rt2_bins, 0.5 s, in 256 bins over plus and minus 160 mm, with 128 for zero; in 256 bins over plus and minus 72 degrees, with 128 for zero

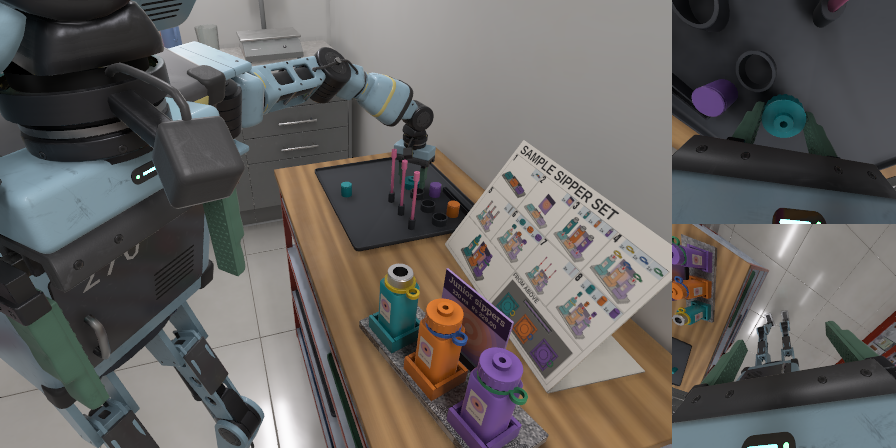R 395 -174 458, 0 0 -100, 0 -100 0, 110. L 236 804 19, 2 0 -100, -99 10 -2, 54. Base. Camera 587 -290 658, -40 71 -57, 88 48 -2

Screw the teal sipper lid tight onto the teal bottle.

0 128 128 128 128 128 128 0 130 126 143 128 128 129 154 128 128 128
